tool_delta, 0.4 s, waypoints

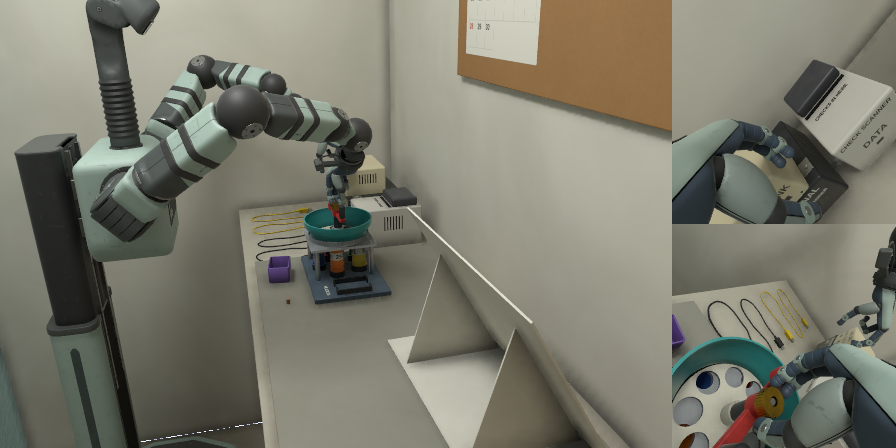R -16 431 1302, 0 100 0, -34 0 94, 29, tips 12 18 104, 20 60 105, 5 60 105, -8 35 50. L -28 424 1589, 1 100 0, -99 1 -17, 45, tips 12 -10 105, 20 -68 105, 6 -68 105, -9 -34 55. Base. Camera 620, -2 35 94, 100 5 0

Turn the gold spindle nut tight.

R500501501500500459499t500500500i500500500m500500500r500499505 L499500500500500500501t500500500i500500500m500500500r500500500
